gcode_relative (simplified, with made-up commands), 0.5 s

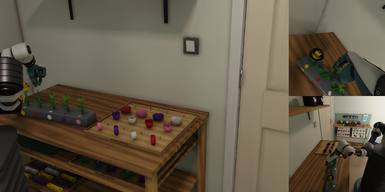R 655 -142 188, 0 -1 -100, 96 -30 0, 9, tips 15 33 124, 24 57 126, 6 57 125, -10 41 60, -21 41 54. Base. Camera -957 -462 693, 92 -14 -37, -17 -98 -5

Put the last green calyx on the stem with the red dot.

G91 G1 X0.4 Y1.4 Z-7.3 A0.0 B0.0 C0.0 S0.0
